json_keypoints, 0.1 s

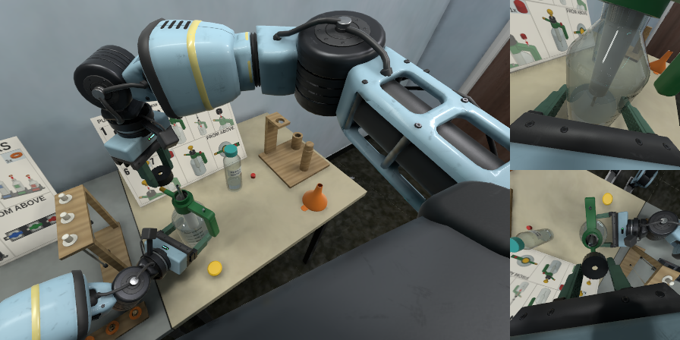R 519 24 1030, 1 -1 -100, -71 70 -2, 44. L 494 3 804, 59 -72 -36, -77 -63 1, 91. Base. Head -24 47. Camera 147 -32 1384, 62 -28 -74, -41 -91 0
{"right": {"points": [518.1, 25.9, 1150.0, 542.2, 1.9, 1030.6, 496.6, 46.6, 1029.4]}, "left": {"points": [423.7, 90.2, 847.8, 451.4, -31.8, 804.8, 537.3, 38.7, 804.0]}, "base": [0.0, 0.0, 0.000], "head": [-0.422, 0.829]}

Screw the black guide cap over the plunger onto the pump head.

{"right": {"points": [518.0, 25.9, 1150.0, 538.7, 5.3, 1030.5, 500.0, 43.2, 1029.5]}, "left": {"points": [423.7, 90.2, 847.9, 453.9, -29.6, 804.8, 534.7, 36.6, 804.0]}, "head": [-0.421, 0.829]}
